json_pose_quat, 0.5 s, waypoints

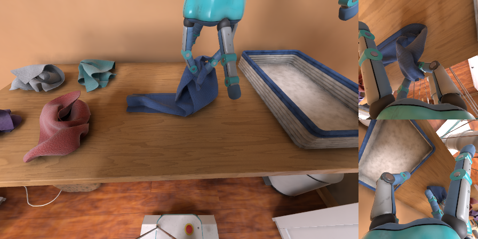R 369 -250 207, 1 0 -100, -1 100 0, 47, tips 0 -30 123, 92 0 112, 0 30 123, -96 0 109. L 390 -49 115, 0 -1 -100, 26 -97 1, 1, tips 0 2 120, 98 0 107, 0 -12 124, -98 0 107. Base. Head 0 48. Camera 155 0 233, 67 0 -74, 0 -100 0
{"right": {"position": [0.369, -0.250, 0.207], "rotation": [0.003, -0.006, 1.000, 0.000], "gripper": 0.047, "thumb": [0.000, -0.030, 0.123], "index": [0.092, 0.000, 0.112], "middle": [0.000, 0.030, 0.123], "ring": [-0.096, 0.000, 0.109]}, "left": {"position": [0.390, -0.049, 0.115], "rotation": [0.005, 0.992, 0.130, -0.001], "gripper": 0.001, "thumb": [0.000, 0.002, 0.120], "index": [0.098, 0.000, 0.107], "middle": [0.000, -0.012, 0.124], "ring": [-0.098, 0.000, 0.107]}, "base": [0.000, 0.000, 0.000], "head": [0.001, 0.838]}

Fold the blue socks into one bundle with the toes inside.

{"right": {"index": [0.096, 0.000, 0.108]}, "left": {"position": [0.390, -0.052, 0.117], "rotation": [0.005, 0.990, 0.141, -0.006], "gripper": 0.000, "thumb": [0.000, -0.002, 0.117], "index": [0.100, 0.000, 0.105], "middle": [0.000, 0.002, 0.116], "ring": [-0.099, 0.000, 0.105]}, "head": [0.002, 0.838]}
